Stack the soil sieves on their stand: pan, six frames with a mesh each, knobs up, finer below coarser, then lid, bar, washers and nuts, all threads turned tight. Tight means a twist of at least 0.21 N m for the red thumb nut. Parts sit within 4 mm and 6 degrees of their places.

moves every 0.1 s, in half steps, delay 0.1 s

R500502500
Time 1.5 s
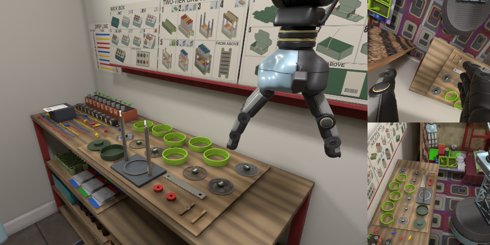C522 R546553352500600500406500535152t500408676i530590678m500590678r470590678e470416300

Ri500503499r500503499
Ri500513494r500513494
Ri500520490r500520490
Ri500528483r500528483
Ri500522485r500522485
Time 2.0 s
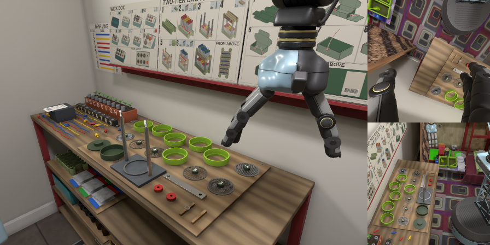C522 R546553352500600500406500535152t500408676i530606671m500590678r470606671e470416300

Ri500512491r500512491
Ri500506495r500506495
Ri500503497r500503497
hold
R497502500i500502498r500502498
Ri500504496r500504496 B501500498
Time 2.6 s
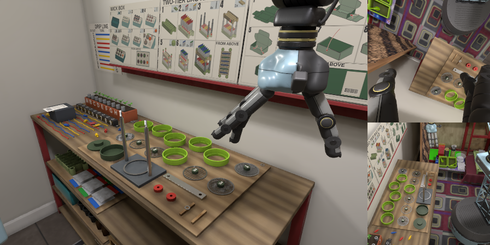C522 R546553352500600500406500535152t500407676i530622660m500590678r470622660e470416300

R496502499 B503500495
R494502498500498500500 B504500492
R493502500 B505500491
R489502502500498500500 B506500489
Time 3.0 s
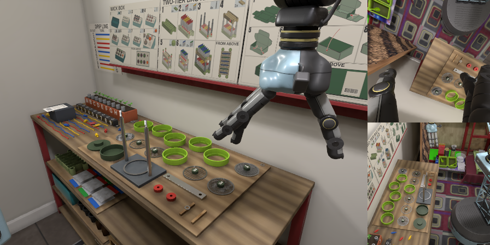C522 R547553351500600500406500535152t500407676i530622660m500590678r470622660e470415300

R487502505500496500500 B507500486
R484502506500496500500 B508500484
R481502506500496500500 B509500483
R478502511500494500500 B509500482
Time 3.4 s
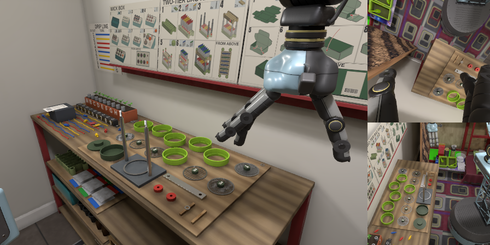C522 R548553348500600500407500537152t500407676i530622660m500590678r470622660e470414300

R475502514500494500500 B510500480
R474500516500494500500 B511500479
R473502518500492500500 B512500478
R472504519500492500500 B512500477
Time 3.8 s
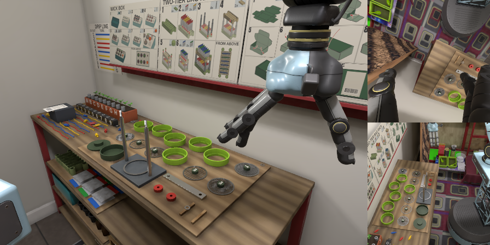C522 R549553347500600500408500538152t500407676i530622660m500590678r470622660e470413300

R472502519500492500500 B512500476
R469502520500492503500 B513500476
R468502521500492503500 B513500476
R468502524500492500500 B513500476
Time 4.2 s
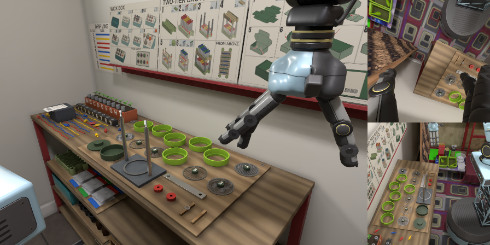C522 R549553345500600500408500539152t500407676i530622660m500590678r470622660e471411301

R468502524500492500500 B512500476
R468502524500492500500 B512500477
R471502524500490500500 B511500478
R472500527500490500500 B511500479
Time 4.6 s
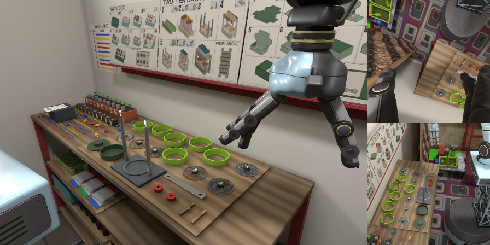C522 R549554345500600500408500540152t500407676i530622660m500590678r470622660e472410303

R473500525500492500500 B511500480
R474504523500492500500 B510500481
R477504523502494501500 B509500483
R478500521502494501500 B508500485
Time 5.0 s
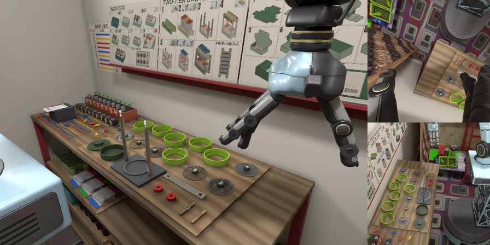C522 R549554345500600500408500539152t500407676i530622660m500590678r470622660e473408305

R480500522500494500500 B507500487
R481502521500494500500 B506500489
R485502519500494500500 B505500491
R490502515 B503500494
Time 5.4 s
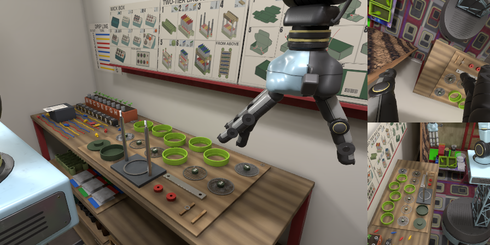C522 R549553347500600500408500539152t500407676i530622660m500590678r470622660e473407306

R491502513500496500500 B502500496
R492502511
R496502509500498500500
R497504508
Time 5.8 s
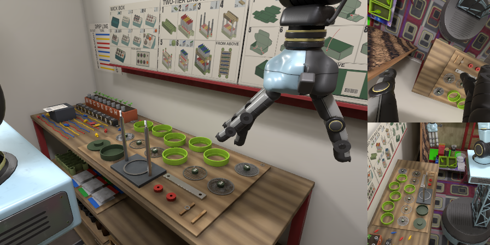C522 R548553349500600500407500537152t500407676i530622660m500590678r470622660e473407307

R498502506500498500500
hold
hold
hold
R486498512500508500500t500502500i500503497m500498500r500503497
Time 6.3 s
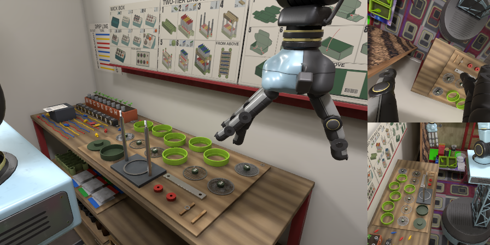C522 R548553350500600500407500536152t500407676i530622660m500590678r470622660e473407307

R473492525500516500500t500506500m500494500
R457484541500522500500t500509500m500491500
R447480551500530500500t500510500m500490500
R437480559500534500500t500510499m500490499
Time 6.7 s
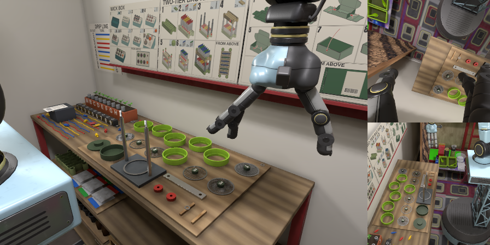C522 R542551355501600500411501546147t500413676i530621660m500584679r470621660e469405310

R432482562500536500500t500508499m500496499
R434484563502536501500t500502500m500497500
R434488563500536503500
R433492565500536503500t500501500m500498500
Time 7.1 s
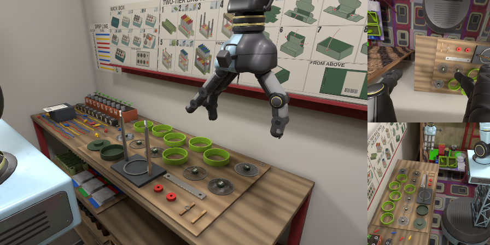C522 R526546370501600500429501571129t500422676i530621660m500575678r470621660e457401318

R430498566502536501500t500499500m500498500
R427502566502536501500t500505501i500502498m500489501r500502498
R429508567502536501500t500501500i500504496m500501500r500504496
R429514567500536500500t500504501i500503497m500496501r500503497
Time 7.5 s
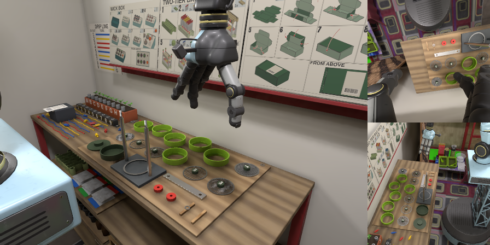C522 R513546382501600500449501586126t500422676i530621661m500571678r470621661e452400322

R427518569502536501500t500500499m500505499
R426522571502536501500t500500499i500503497r500503497
R426524568500536503500i500503497r500503497
R425528569502536501500
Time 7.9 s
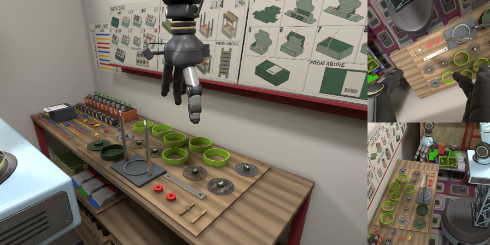C522 R497549397501600499474501597124t500424676i530619662m500572678r470619662e451400328

R426530571502536501500i500506495r500503497
R425532569502536501500r500503497
R427534569502536501500i500505496r500503497
R427534566502536501500i500503497
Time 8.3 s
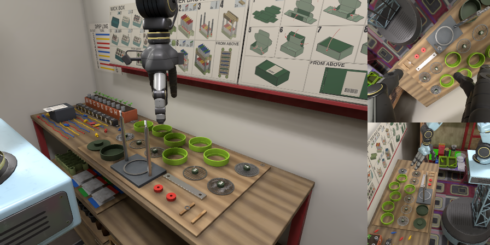C522 R481555412500600499502501600125t500425676i530622660m500573678r470617664e452403338

R427534566502536501500r500505496e502516553
R429534563503536500500r500506495e500518556
R432536562503536500500e492520560
R432540562502536501500r500505496
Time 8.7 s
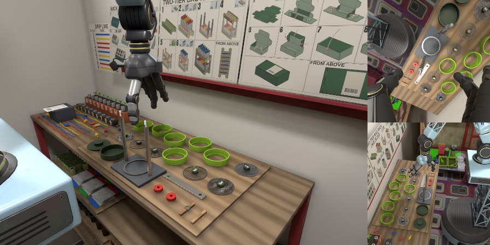C522 R465562426500600499530501595125t500424676i530624657m500573678r470618663e453407351

R434542559502538501500r500505496
R437544556503538500500r500505496
R437548551503536500500r500503497
R441552549500534500500
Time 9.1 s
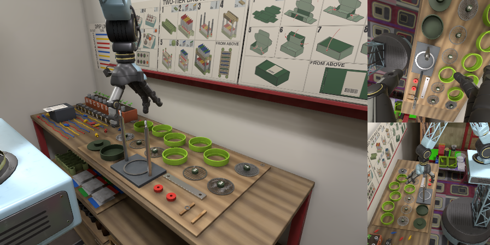C522 R451571439500600499556500583125t500424676i530625657m500573678r470622659e449412367

R445556547500536500500
R447560541503536500500
R449562538503536500500
R455562532503534500500
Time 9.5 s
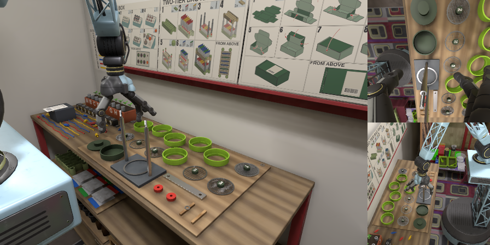C522 R438583449500600499576501565125t500424676i530625657m500573678r470624657e442420382

R463562528503532500500
R465564522503530500500
R468566521502530501500
R474558516500526500500
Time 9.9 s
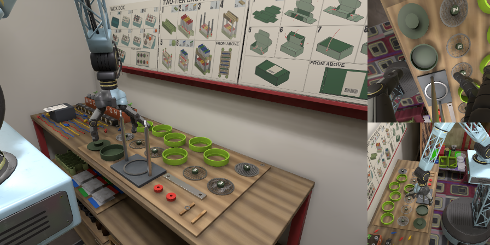C522 R429596456500600500590500543125t500424676i530625657m500573678r470624657e434429395

R483544510501518498500
R490524503503510500500
hold
hold
